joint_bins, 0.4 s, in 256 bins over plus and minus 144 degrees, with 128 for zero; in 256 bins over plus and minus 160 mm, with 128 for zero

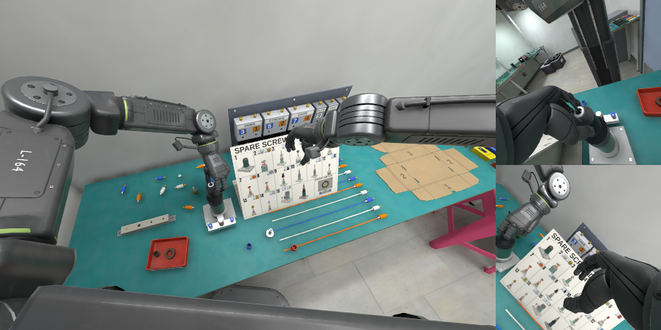R joints 114 49 -115 128 66 -52 60, 462 -101 331, 0 0 -100, 86 50 0, 40, tips 12 13 105, 20 66 105, 5 65 105, -8 34 56, -18 33 50. L joints 97 30 -127 85 141 -72 -99, 430 137 192, -17 15 -97, 70 71 -1, 26, tips 18 -20 104, 19 -62 106, 1 -55 104, -8 -36 47, -18 -35 43. Torso joints 788. Base. Head 4 52. Camera 133 4 701, 61 5 -79, 8 -100 0

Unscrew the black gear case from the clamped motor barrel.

128 128 128 128 129 128 127 126 128 128 128 128 128 128 128 128 128 128 128 128 128 128 128 127 144 132 141 122 150 161 40 131 142 137 129 120 131 128 121 131 128 128 128 128 128 128 125 128 128 128 128 128
